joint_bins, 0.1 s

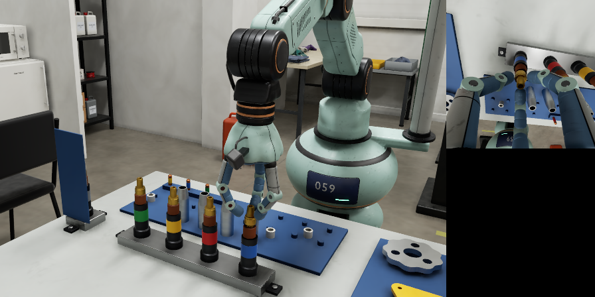R joints 6 42 62 1 69 113, 617 -64 144, 0 0 -100, -48 -87 0, 23, tips 0 -20 146, 17 10 146, -17 9 146. Torso joints 277. Base. Camera 1252 136 469, -88 -35 -32, -37 93 2

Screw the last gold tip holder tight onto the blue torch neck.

128 128 128 128 128 83 44 128 128 128 128 128 128 128 128 128 128 128 128 128
